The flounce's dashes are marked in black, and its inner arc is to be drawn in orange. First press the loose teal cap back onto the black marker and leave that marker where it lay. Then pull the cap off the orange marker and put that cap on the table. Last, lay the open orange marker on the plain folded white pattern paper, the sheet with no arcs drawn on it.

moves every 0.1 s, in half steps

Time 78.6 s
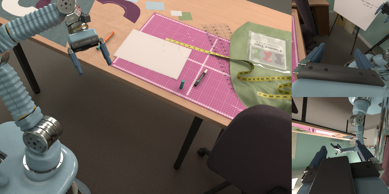C554 R446668276505550586404527490094e367655246 L465667394545544422413500450094e372670407

R498498499 L498498499
R504500508500498494500 L514502502498494499500
R512504523500496484495 L540510505497486495496
R520508541499494476500 L570520510495478493500
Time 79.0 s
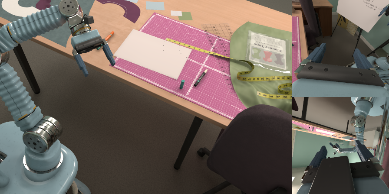C554 R448669279507550587407534489094e367655246 L471669395551542425417501445090e373670406

R527512552500494469492 L591528514492470491497
R530512557500492463500 L602532515491466489500
R529512559501492462500 L603530514491466489497
R531514560501492462500 L606528514491464489500
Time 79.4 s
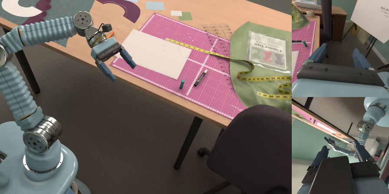C554 R454672292514546587419556483086e367655247 L492676398569534436432502427084e377667406

R531514560500494463495 L605526515491462489497
R529512559498492462500 L603524514492462488500
R529512559499492460497 L603522511493464489497e541494516
R529512559501492462500 L606520508493464489500e550496521
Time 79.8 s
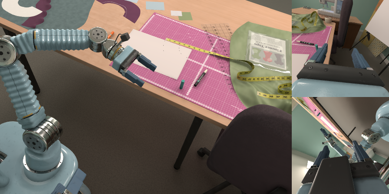C554 R461675304521542588439576479078e368654248 L515681401585525454452501412078e386665408

R531512560500492463497 L607516507493462489497e557496522
R531512560501492462500 L600514506495462493500e559498523
R529512559501492462497 L586508504495462496497e556504524
R529512559499494460500 L570506504496460499500e551504517
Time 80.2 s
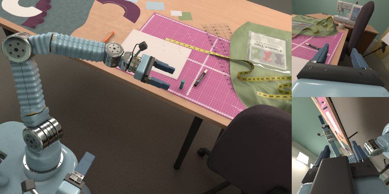C554 R468679317526535590463590476072e373654249 L535685402595520477477499403072e398665412

R528512560499492460497 L557508504496460502500e546498505
R526512559500492463500 L541504504496462505500e540484484
R528512560500492463497 L529506503498464509495e535472459
R529512559501492462500 L517502504498464512500e529466441
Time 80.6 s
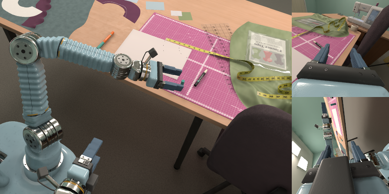C554 R474682330529528591490596474066e380655251 L543687403597525502503496400067e406662409

R528512560501492462500 L512502508496466515497
R528510557501492462500 L506504508493468518500
R528510560499492460495 L502504507493468520497
R528510560499492460500 L499502507493472523500
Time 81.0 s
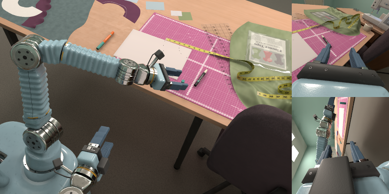C554 R480685342530520593518595474061e390657253 L545689405590538523527494404061e412657400

R528510560501494462497 L498500509492474525500
R528512560501494462500 L497498510490478528500
R526512559501492462497 L495498509488480529495
R526510559501492462500 L497496510487482531500
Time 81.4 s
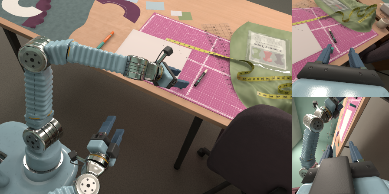C554 R486688355529512595544586476055e403662255 L544689407576557532543494410056e419656397

R526510559501492462497 L497496513487484531497
R526512559500492463500 L497494513487488531500
R526510559500492463497 L497492513487488531497
R526510559501492462500 L497490513486488532500
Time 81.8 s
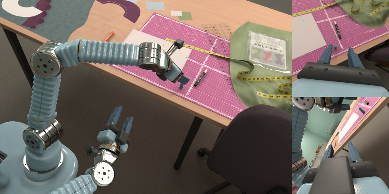C554 R492691368525505597567571479049e416668260 L544688410557576531552496415050e430657393

R526512559501492462497 L498490514486488532500
R526512559501492462500e555542544 L497490513487490528500
R523510559501492462500 L497492510489492522500
R521510552500492466500 L496492507493494515500
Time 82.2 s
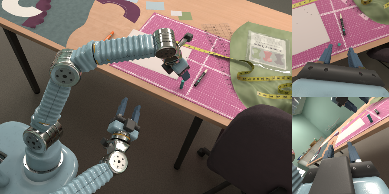C554 R497694380519498598585550485046e427677269 L544687412540588527558499418050e443659387

R519510540499494473500 L497494503497496510497
R511504527501496480500 L496494502499498504497
R506500518502498488497 L497496500500498503500
R502498510501500493497 L497496500
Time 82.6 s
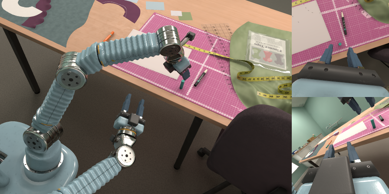C554 R500695386516496599591539487043e432683275 L544687412536590526559500419047e448661385

hold
R499496502
hold
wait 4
R497496497 L496494499
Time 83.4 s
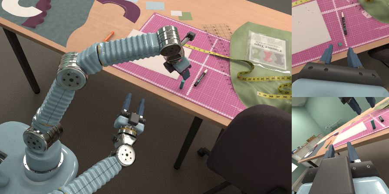C554 R500695386516496599591538487043e433683275 L544687413536590526559500419047e448661385

R495494496 L496492499
L496492499
hold
hold
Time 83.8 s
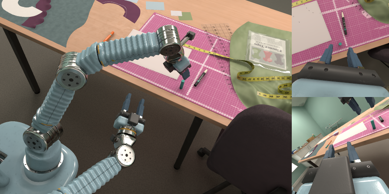C554 R500695386516496599591538487043e432683275 L544686413536590526559500419047e448661385

L505516504
R497496500 L511536509500500500493
L517552514
L518558515500500500495
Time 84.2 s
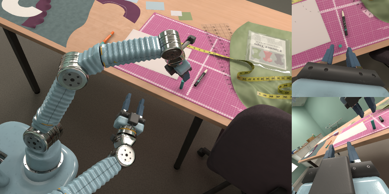C554 R500695386516496599591538487043e432683275 L546693414536590526559500419040e449661386

L515552510
L509540508
L505524504
L503516503
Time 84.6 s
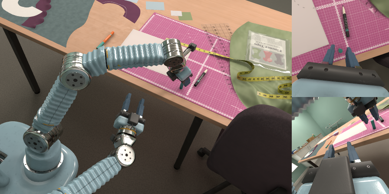C554 R500695386516496599591538487043e432683275 L549703416535590526559500419036e450662386

hold
L497500500498500499497
L497496500
L497496500500500500467
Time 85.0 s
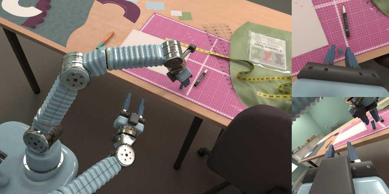C554 R500695386516496599591538487043e432683275 L549705417536590526559500419033e450662387

hold
hold
hold
hold
hold
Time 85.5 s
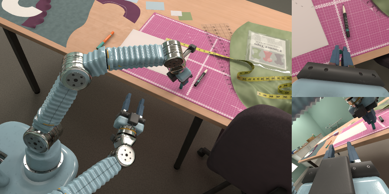C554 R500695386516496599591538487043e432683275 L549705417536590526559500419013e450662387

L496474499
R497498500 L493454499
R498498509 L474440497502498507500
R499500520 L451442496505496512500
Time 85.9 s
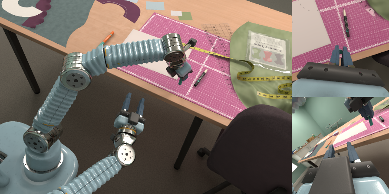C554 R500695388516496599591538487043e433683275 L546696416533590527560502420013e450662386

R501500530 L429458495506494518500
R502502535 L413478492506494521500
R502504538 L406492491508494525500
R502504538500500500497 L404496492508494525500
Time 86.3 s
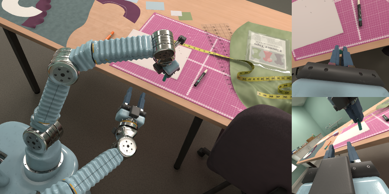C554 R501697395516496599591538487043e434686281 L529692415518593533561515423013e442659388

R502504538 L406498491508494525500
R500502537 L406496491508492525500
R500500531 L420496493508494522500
R501500524 L437496494504496517500
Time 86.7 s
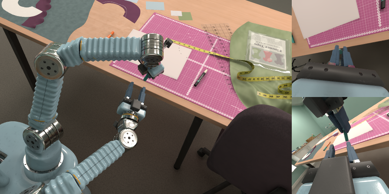C554 R502698402515496599591539487040e436689288 L512692414503592538561528426013e433657391

R500500516 L459498496502496513500
R499498507 L473496495
R497498503 L485498496502498504500
L491496498
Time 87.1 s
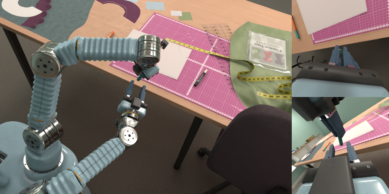C554 R502698404516496599591539487040e436690290 L507692413498592539561532428013e430656392

hold
hold
R501496514501500498497 L497496500
R505496531500500497493
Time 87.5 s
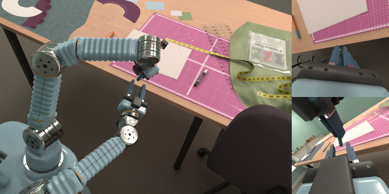C554 R502698406515496599592538487033e436691291 L507692413498592539561532428013e430656392

R508496543
R509494545501502498500
R507496535
R503496524
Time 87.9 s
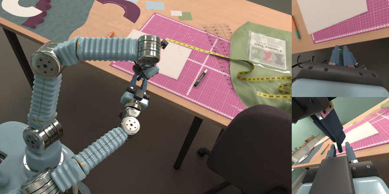C554 R504698415516495599592538487033e436696301 L507692413498592539561532428013e430656392

hold
hold
hold
R497496500500500500467
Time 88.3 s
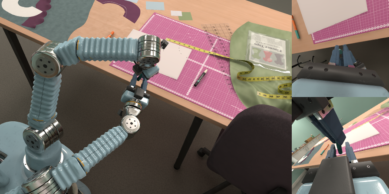C554 R504698415516495599592537487032e436697303 L507692413498592539561532428013e430656392

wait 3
R500498497
hold
hold
L496496499499500502523
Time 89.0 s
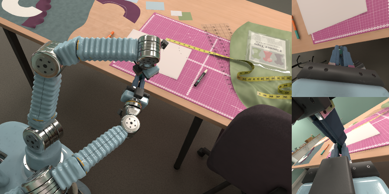C554 R504698416516495599592537487013e436697303 L507692413498592539561532428013e430656392

hold
hold
hold
L501484496500500500504
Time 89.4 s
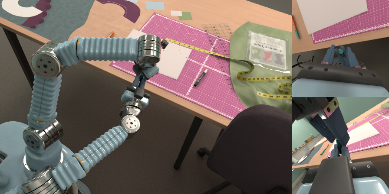C554 R504698416516495599592538487013e436697303 L507692413497592539561532428036e430656392

L509460489
R496496489500500503500 L533450489502498494503
R495496472502498513500 L565462497503494484500
R494494451505498522500 L591484506504490477500
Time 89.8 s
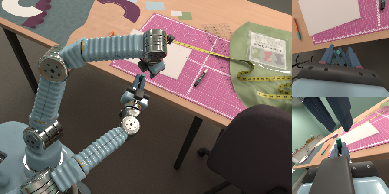C554 R504698413516495599590541487013e436695300 L514685412501592539564530429043e438657388

R492492435505496531500 L603506514503488471500
R490492428506496534500e492466441 L605522521505488470503
R489494426506496534500 L606526524505488470500
R491494424504496535500 L608526523505488470500
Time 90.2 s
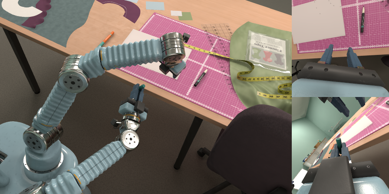C554 R503697399516495599578561491013e435688287 L536688415515590542574518436046e452663383

R491492424506494536500 L607526522503488469500
R489492426506494536500 L596522523503488471500
R489492426507496535500 L578518519504490477500
R489494426507496535500 L555510512503494481503
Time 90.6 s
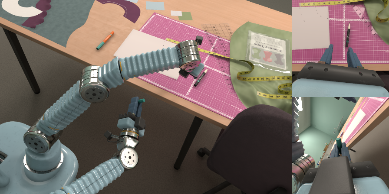C554 R502696383514494599560580496013e433683275 L556694420527585546582505442046e466672380

R489494426506496536500 L535506508503496487500e521518510
R491492433504496532500 L519500505502498491500
R493494450505496525500 L509498502
R494496466503498515500 L503498500
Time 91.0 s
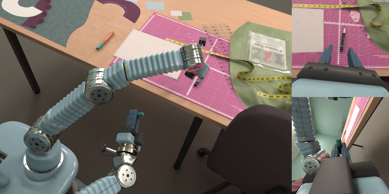C554 R500696370513494599540592500013e429680266 L561695421531583547583500444049e469674382

R497496485502498507500
hold
hold
hold
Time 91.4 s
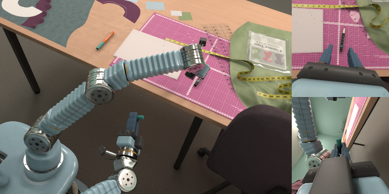C554 R500696368513493599537593501013e429680265 L562695421531582547583500444049e469674382

L512508510500500500495
L526526522500500500489
R498498499 L532548527
L525556526500500497500
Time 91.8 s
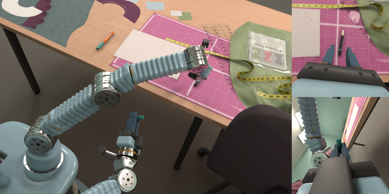C554 R500696368513493599537593501013e429680265 L566701425531583547583501444038e474680383

L516552521
L508540515501500498496
L505526510
L503516505
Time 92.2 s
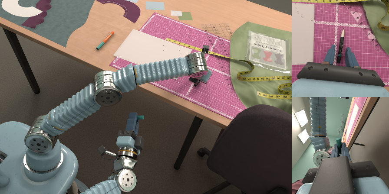C554 R500696368513493599537593501013e429680265 L569711428532582547583500444034e474681385

L500508503
hold
hold
L496494499500500500466
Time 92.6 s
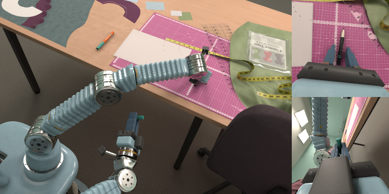C554 R500696368513493599537593501013e429680265 L570712429532582547583500444034e474681385

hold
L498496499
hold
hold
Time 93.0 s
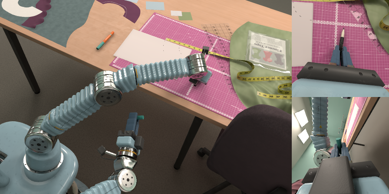C554 R500696368513493599537593501013e429680265 L570712429532582547583500444011e474681385

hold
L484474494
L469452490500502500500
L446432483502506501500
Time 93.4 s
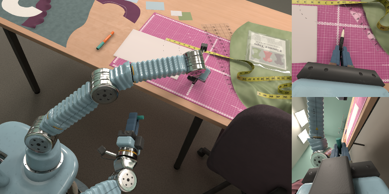C554 R500696368513493599537593502013e429680265 L566706427532582547582500443011e471678385

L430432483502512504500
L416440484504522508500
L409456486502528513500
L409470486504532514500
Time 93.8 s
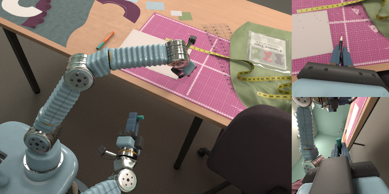C554 R500696368513493599537593501013e429680265 L549696424535583544572507431012e453664387

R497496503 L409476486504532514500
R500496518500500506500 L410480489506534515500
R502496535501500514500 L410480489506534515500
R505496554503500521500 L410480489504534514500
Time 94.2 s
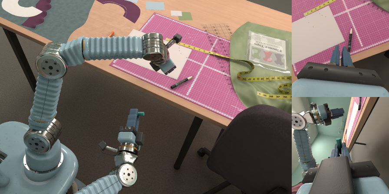C554 R501696373513494599531595502013e430681267 L531692422537584539552516416008e432657392

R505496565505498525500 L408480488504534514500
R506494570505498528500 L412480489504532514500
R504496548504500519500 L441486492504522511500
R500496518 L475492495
